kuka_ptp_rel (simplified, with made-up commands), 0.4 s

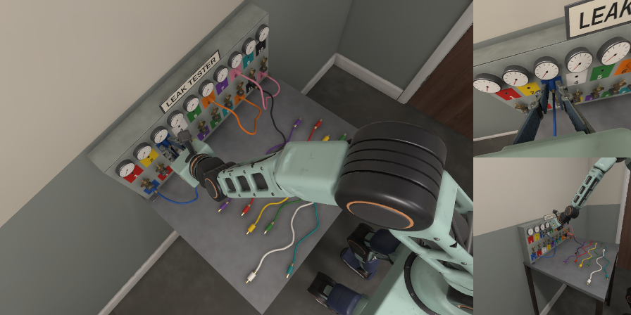R joints -15 41 3 105 37 -26 -26, 727 148 207, 84 1 -55, 1 -100 1, 19. Torso joints 405. Base. Camera 319 224 938, 30 -21 -93, -75 -65 -10

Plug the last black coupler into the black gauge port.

PTP_REL {A1 0.19, A2 -0.54, A3 0.29, A4 0.77, A5 -0.29, A6 -0.36, A7 0.40}
GRIP(28.5)
